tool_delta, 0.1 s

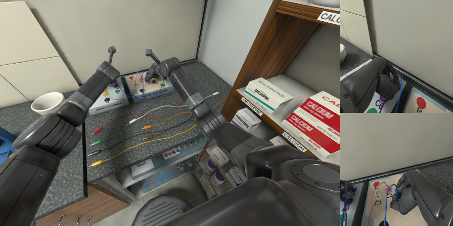R -129 424 627, -68 73 6, 9 0 100, 10, tips 18 29 107, 18 65 108, 6 44 74, -10 41 66, -22 40 59. L -309 423 628, 18 72 67, 96 1 -26, 0, tips 19 -40 105, 20 -49 106, 6 -45 63, -10 -43 56, -22 -42 51. Base. Camera 495, 1 76 65, 100 -1 0

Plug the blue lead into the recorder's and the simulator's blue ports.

R501501502500500500499t500500500i500500500m500500500r500500500l500500500 L490499508500499499500t502479485i504520485m500500500r500500500l501500500 B500500500
